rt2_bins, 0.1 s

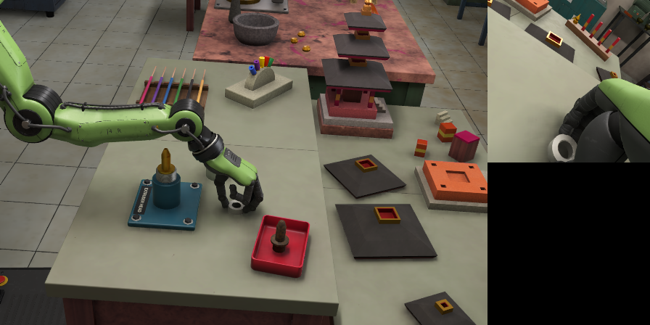R 615 -227 17, 0 0 -100, 98 -19 0, 28, tips 15 25 124, 24 68 126, 6 68 125, -10 40 62. Base. Camera 518 -1207 749, 9 84 -54, 100 -7 6

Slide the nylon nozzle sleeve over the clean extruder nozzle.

0 126 128 136 128 128 126 219 128 128 128 128 128 128 128 128 128 128 128 127 128 128 128
